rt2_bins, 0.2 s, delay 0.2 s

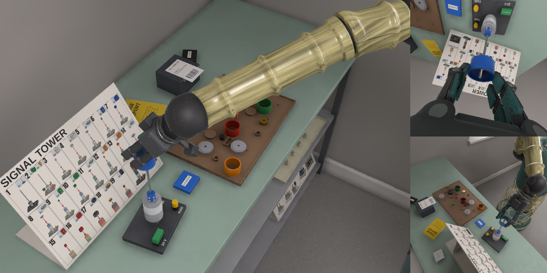R 816 250 311, 60 1 -80, -1 100 1, 49. Base. Camera 307 757 1122, 37 -57 -74, -84 -54 0

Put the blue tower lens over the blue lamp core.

0 128 129 94 128 128 128 166 128 128 128
